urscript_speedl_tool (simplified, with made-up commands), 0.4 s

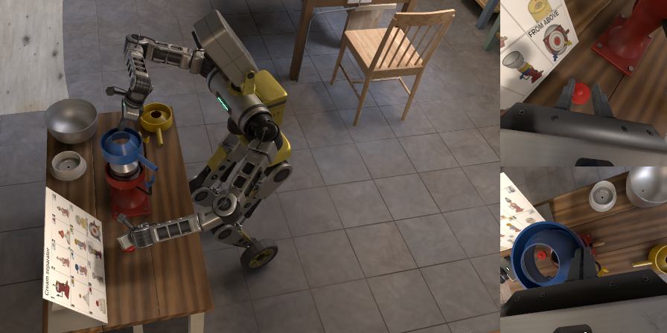R -353 1296 1268, -40 91 -9, -19 2 98, 3. L -309 1556 971, -42 76 50, 77 0 64, 32. Base. Camera 1643, 7 76 65, 100 -9 0

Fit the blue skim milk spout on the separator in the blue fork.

right: speedl(in_tool([-0.048, 0.003, 0.106, -0.01, 0.00, 0.01]), a=5)
right: rq_move(254)
left: speedl(in_tool([0.000, 0.000, 0.000, 0.00, 0.00, 0.00]), a=5)
left: rq_move(181)
set_base([0.000, 0.000, 0.000])
